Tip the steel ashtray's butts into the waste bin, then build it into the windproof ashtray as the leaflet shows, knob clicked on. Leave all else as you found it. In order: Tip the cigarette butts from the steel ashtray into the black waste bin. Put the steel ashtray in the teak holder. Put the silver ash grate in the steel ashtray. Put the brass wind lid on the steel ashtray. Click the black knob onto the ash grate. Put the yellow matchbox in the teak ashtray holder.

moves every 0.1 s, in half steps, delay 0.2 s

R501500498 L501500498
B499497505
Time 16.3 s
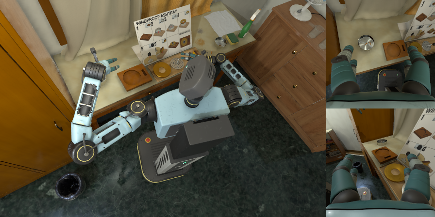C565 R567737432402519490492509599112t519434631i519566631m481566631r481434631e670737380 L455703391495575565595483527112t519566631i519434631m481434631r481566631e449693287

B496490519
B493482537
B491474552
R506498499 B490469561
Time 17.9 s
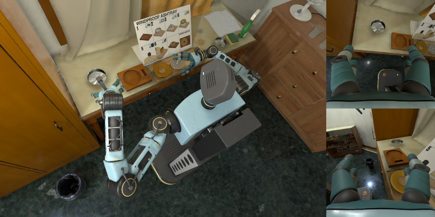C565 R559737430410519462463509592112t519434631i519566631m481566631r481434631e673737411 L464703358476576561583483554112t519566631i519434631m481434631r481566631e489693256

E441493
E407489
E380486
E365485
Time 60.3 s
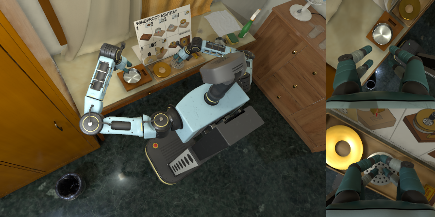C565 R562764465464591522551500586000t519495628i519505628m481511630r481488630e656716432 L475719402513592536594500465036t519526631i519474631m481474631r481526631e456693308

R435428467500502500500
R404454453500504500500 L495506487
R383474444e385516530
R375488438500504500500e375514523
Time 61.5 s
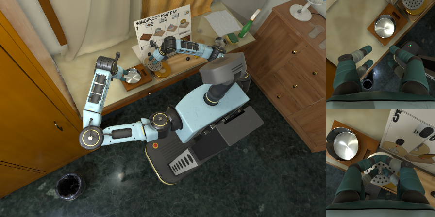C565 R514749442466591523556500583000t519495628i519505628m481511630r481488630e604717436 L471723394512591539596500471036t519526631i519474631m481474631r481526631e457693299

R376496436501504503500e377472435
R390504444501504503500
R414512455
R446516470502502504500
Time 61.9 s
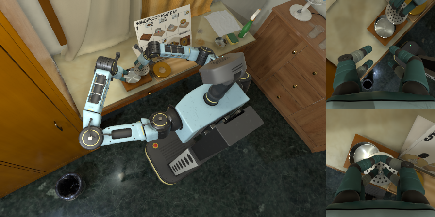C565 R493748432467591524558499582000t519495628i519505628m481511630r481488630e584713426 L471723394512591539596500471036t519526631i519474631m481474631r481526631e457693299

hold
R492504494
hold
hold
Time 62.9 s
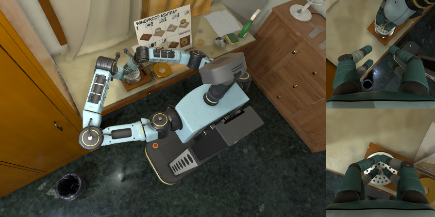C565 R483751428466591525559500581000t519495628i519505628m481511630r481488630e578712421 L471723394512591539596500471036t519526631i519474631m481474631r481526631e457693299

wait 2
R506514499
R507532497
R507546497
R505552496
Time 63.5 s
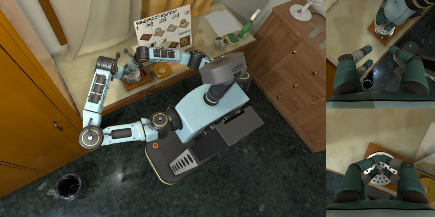C565 R484752428466591525559500581000t519495628i519505628m481511630r481488630e579713421 L471723394512591539596500471036t519526631i519474631m481474631r481526631e457693299

R504550498
R504546498
R504536498
R504528498
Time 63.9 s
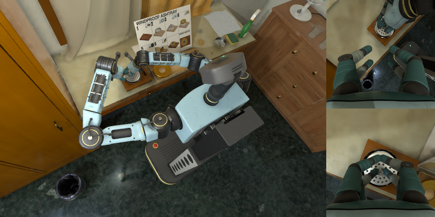C565 R484760427466591525559500581000t519495628i519505628m481511630r481488630e579717420 L471723394512591539596500471036t519526631i519474631m481474631r481526631e457693299

R503518499
hold
R503502499
hold
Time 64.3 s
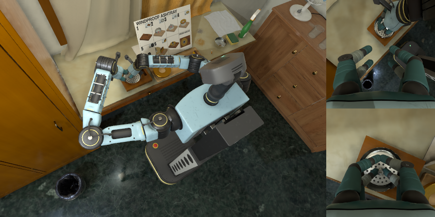C565 R484765427466591525559500581000t519495628i519505628m481511630r481489630e580718419 L471723394512591539596500471036t519526631i519474631m481474631r481526631e457693299

hold
Rt500510495i500483490m500475486r500525486 Lt500512500i500488500m500488500r500512500
Rt500498499i500497497m500490494r500510494 Lt500524500i500476500m500476500r500524500
Rt500485503i500515503m500508500r500492500 Lt500533500i500466500m500466500r500534500
Rt500480503i500521504m500515501r500486501 Lt500529499i500469499m500469499r500531499
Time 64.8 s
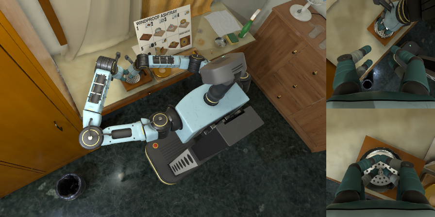C565 R484765427466591525559500581000t519494628i519505628m481511630r481488630e580719419 L472723394512591539596500471056t519537632i519465632m481465631r481535632e457693300

Rm500516502r500484502 Lt500518499m500479499
Rm500511501r500489501
Ri500505500m500504500r500496500
hold
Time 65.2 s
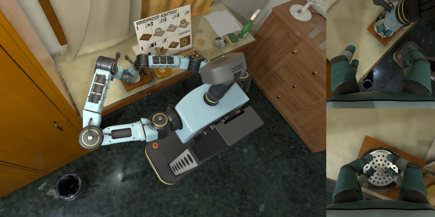C565 R484765427466591525559500581033t519475631i519524631m481526631r481474631e580719419 L471723394512591539596500471112t519566631i519435631m481435631r481564631e457693299

R509484497 Lr500501500
R521456490e511484520
R545440495500502500500
R577442512500508500500
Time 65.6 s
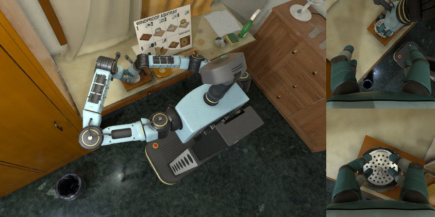C565 R485763427466591525559500581036t519474631i519526631m481526631r481474631e580718420 L471723394512591539596500471112t519566631i519434631m481434631r481566631e457693299

R605460531500512500500 L518504510497496501500
R621476547500516500500 L540514527493488500500
R625486555500516500500e603512554 L565526550488478499500
R626492560501516498500e608508548 L585536566486470500500
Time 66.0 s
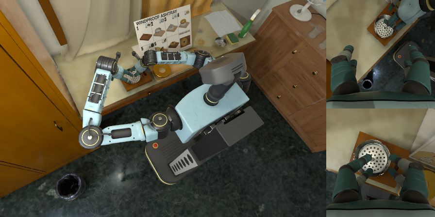C565 R499755430466590527563500578036t519474631i519526631m481526631r481474631e592719429 L473723396511592538596499473112t519566631i519434631m481434631r481566631e457694302

R628494561501518498500e611504540 L598542577484466499500
R628494561501518498500e612504531 L605544580482464497500
R629494560501518498500e615500523 L609544582482462497500
R629494560501518498500e615498516 L609544582481462499500
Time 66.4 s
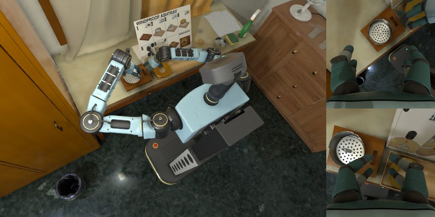C565 R519754440468590531570500571036t519474631i519526631m481526631r481474631e611720436 L488730407506595531600496491112t519566631i519434631m481434631r481566631e456697322

R629494560501518498500e620492510 L609546582481462499500
R629494560501518498500e620488502 L606546583481464499500
R629494560500518500500e620478495 L606546583484464499500
R627494559500518500500 L606544583484462499500
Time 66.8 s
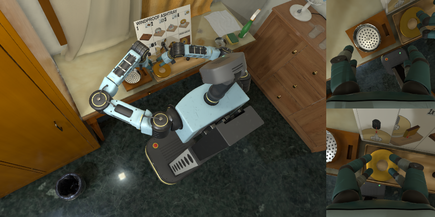C565 R540753450471589535577500564036t519474631i519526631m481526631r481474631e631720438 L505738421502598520599495513112t519566631i519434631m481434631r481566631e464699346

R626492560501516498500 L607546581484462499500
R626492560501516498500 L607546581482462497500
R626492560503518499500 L604548582482464497500
R626492557502518501500 L601552579484464499500
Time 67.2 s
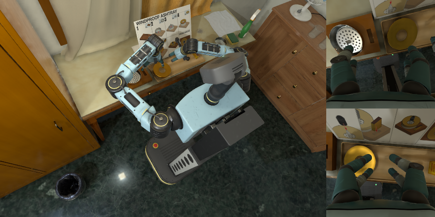C565 R561752460474589537582500557036t519474631i519526631m481526631r481474631e650715435 L522746435499600509594497535112t519566631i519434631m481434631r481566631e480701366

R626492557502518501500 L584562565487470498500
R624492556500516500500 L555576540494480498500
R616492553501516498500 L526572518498490499500
R602492549501514498500 L507548505
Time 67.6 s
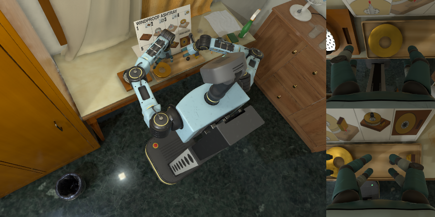C565 R582751470477589540588501548036t519474631i519526631m481526631r481474631e668707428 L537756446499600499586501551112t519566631i519434631m481434631r481566631e501703378

R579492537503512499500
R548496521
hold
L499500497
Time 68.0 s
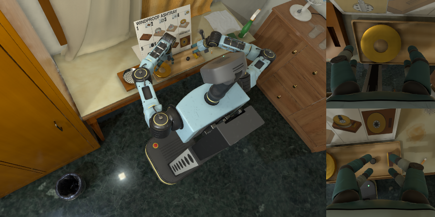C565 R596751477480588542591500542036t519474631i519526631m481526631r481474631e676700421 L538762447500600500585501552112t519566631i519434631m481434631r481566631e503706378

hold
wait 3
R498498496 L498498496
R496498495 L496498495
hold
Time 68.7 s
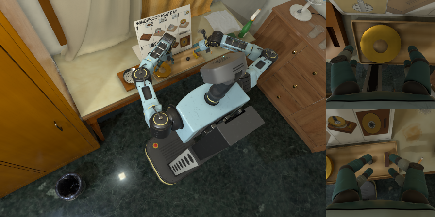C565 R597751478481588543591500542036t519474631i519526631m481526631r481474631e677699421 L538762447500600500585500552112t519566631i519434631m481434631r481566631e503706378

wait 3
Lt500501500i500499500m500499500r500501500
Lt500508496i500492496m500492496r500508496
Lt500518490i500482490m500482490r500518490
Lt500524485i500475485m500476485r500524485
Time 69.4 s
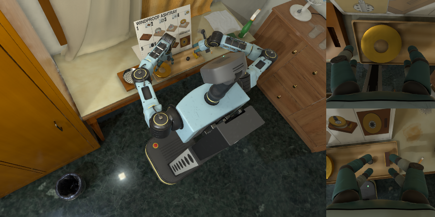C565 R597751477481588543591500542036t519474631i519526631m481526631r481474631e676699421 L537762447500600500585500552112t519567631i519433631m481433631r481567631e503706378

Lt500520486i500478485m500479485r500522485
hold
hold
hold
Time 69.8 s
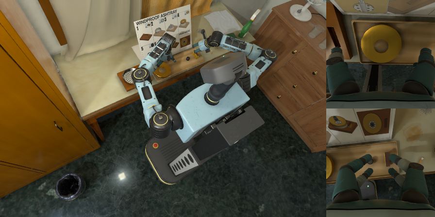C565 R597751477481588543591500542036t519474631i519526631m481526631r481474631e676699421 L537762447500600500585500552112t519592616i519409617m481410617r481591617e503706378

hold
L501518498t499489507i500512507m500512507r500488507
L506536499t499487508i500513508m500513508r500487508
L507550500t500488508m500513509
L507554500t500488508i500511507m500512508r500489507
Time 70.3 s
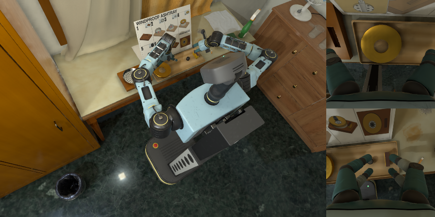C565 R597751477481588543591500542036t519474631i519526631m481526631r481474631e676699421 L537763447500600500585500552112t519588618i519411617m481412618r481589617e503707378

L506548499t500495503i500505503m500504503r500495503e516514501
L501540498t500490504i500514507m500514506r500485507
L501528498t500496502i500505503m500504502r500495503
L504520501i500504503r500497503
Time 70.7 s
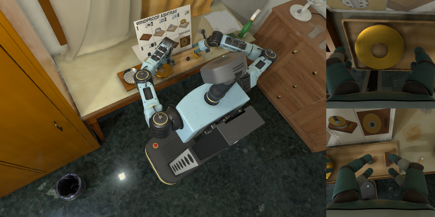C565 R597751477481588543591500542036t519474631i519526631m481526631r481474631e676699421 L539772447500600500585501552112t518576625i519422624m481424625r481578624e506710378

L509514501t500502499m500500501r500501500
L511508502t500487505i500523507m500523507r500478507
Lt500485505i500525507m500527508r500475507
Lt500485505i500525506m500526506r500476506
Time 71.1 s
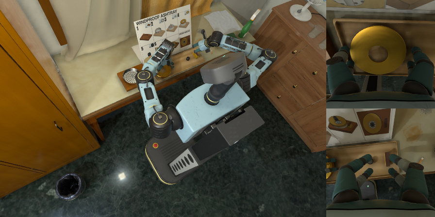C565 R597751477481588543591500542036t519474631i519526631m481526631r481474631e676699421 L539776448500600500585501552112t518573627i519428627m481428628r481573627e508711379

L501502498t500506498i500492497m500492497r500506498
Lt500507498i500491497m500490496r500508498
Lt500507498i500490496m500490496r500508497
Lt500503499i500495498m500495497r500504498
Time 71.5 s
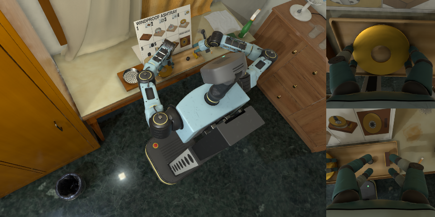C565 R597751477481588543591500542036t519474631i519526631m481526631r481474631e676699421 L540776448500600500585500552112t519569629i519433630m481433630r481568629e509711379

Rt500495500i500505500m500505500r500495500 Lt500493503i500506503m500506503r500493503
Lt500492504m500507504r500493504
Lm500505503r500494503
Lt500499501i500506502m500505502r500495502
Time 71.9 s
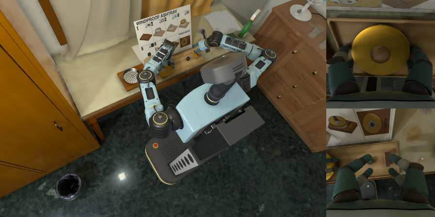C565 R597751477481588543591500542040t519472631i519528631m481528631r481472631e676699421 L540776448500600500585500552112t519570629i519429628m481429628r481571629e509711379

Lt500501499i500501500m500501500r500494501
Lt500497501i500502501m500503501r500497501
Lt500493503i500507503m500508503r500493503
Lt500492503i500510504m500511504r500490504
hold
Lt500494502
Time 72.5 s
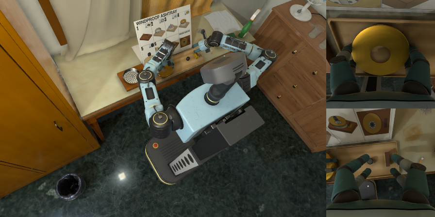C565 R597751477481588543591500542045t519469631i519531631m481531631r481469631e676699421 L540776448500600500585500552112t519566631i519433630m481433630r481566631e509711379

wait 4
R490502490498502499500 L499494497
R473508479497506498500 L499484497
R454520468494510498500 L499470497
R440536464492514497500e447546539 L499452497
R443548473492512497500 L495432494
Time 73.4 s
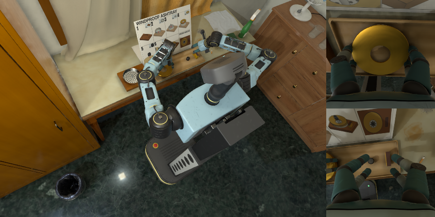C565 R594752476482589542592500540045t519469631i519531631m481531631r481469631e674702423 L540775448500600500585500552112t519566631i519433630m481433631r481566631e508710379

R457556492497508498500 L485412490500498500500
R475550505 L462412481500496500500
R489532505 L431432467500494500500
L401458453500492500500e405488461
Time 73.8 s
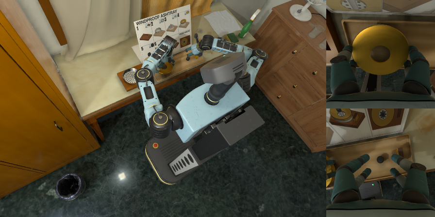C565 R586760473486591540594500534046t519469631i519531631m481531631r481469631e666709428 L539764448500600500585500552112t519566631i519433630m481433631r481566631e503706379

L382476445498490499500e399494450
L374488443498490499500
L374492443497490501500
L374494443497490501500
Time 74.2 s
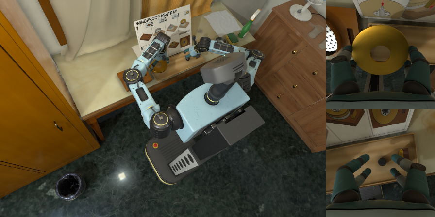C565 R585763473486591540594500534046t519469631i519531631m481531631r481469631e666710428 L524756441500600501583500556112t519566631i519433630m481433631r481566631e487704371

L374494443497488501500
L376496444498488499500e432494429
L384496447498490499500
L404502456500492500500
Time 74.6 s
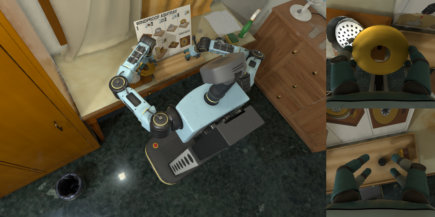C565 R585763474486591540594500534046t519469631i519531631m481531631r481469631e666710428 L503755432500600501579500561112t519566631i519433631m481433631r481566631e474705359

L432510468
L460516480499496502500
hold
hold
